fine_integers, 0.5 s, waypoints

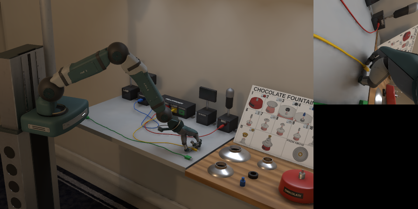R 661 257 -1, 42 -25 -87, 56 83 3, 11, tips 17 29 106, 18 65 108, 6 43 74. Base. Camera 1153 -1477 946, -34 86 -37, 93 37 1
66148,25737,-57,7845,25248,-1601,1082,1730,2854,10623,1769,6539,10791,613,4332,7402,0,0,0

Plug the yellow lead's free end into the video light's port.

66110,25721,-217,7846,25251,-1611,265,1720,3358,10620,1869,5847,10792,608,4336,7417,5,1,1
